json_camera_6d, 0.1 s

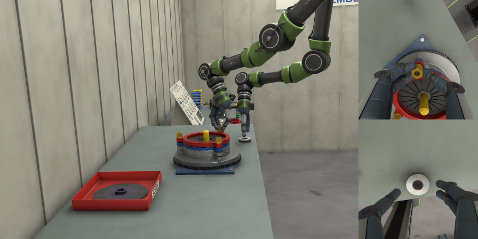R 306 55 1940, 5 98 20, 21 -21 95, 72, tips 0 -45 145, 12 44 146, -12 44 146. L 174 30 1738, 0 96 27, 62 21 -76, 10, tips 0 14 143, 12 -13 145, -12 -12 145. Base. Camera 519, -6 -98 -20
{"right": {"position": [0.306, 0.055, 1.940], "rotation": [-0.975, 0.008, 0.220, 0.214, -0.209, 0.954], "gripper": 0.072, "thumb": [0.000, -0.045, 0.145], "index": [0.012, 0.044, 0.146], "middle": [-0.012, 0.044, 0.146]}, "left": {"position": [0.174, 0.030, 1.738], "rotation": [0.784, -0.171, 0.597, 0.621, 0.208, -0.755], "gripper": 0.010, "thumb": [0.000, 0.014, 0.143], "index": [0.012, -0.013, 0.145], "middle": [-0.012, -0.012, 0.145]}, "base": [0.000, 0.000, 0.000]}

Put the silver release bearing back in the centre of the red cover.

{"right": {"position": [0.306, 0.055, 1.940], "rotation": [-0.975, 0.008, 0.220, 0.213, -0.210, 0.954], "gripper": 0.072, "thumb": [0.000, -0.046, 0.145], "index": [0.012, 0.044, 0.146], "middle": [-0.012, 0.044, 0.146]}, "left": {"position": [0.173, 0.028, 1.737], "rotation": [0.998, -0.045, -0.040, -0.026, 0.272, -0.962], "gripper": 0.000, "thumb": [0.000, -0.015, 0.126], "index": [0.012, 0.008, 0.134], "middle": [-0.012, 0.009, 0.134]}, "base": [0.000, 0.000, 0.000]}
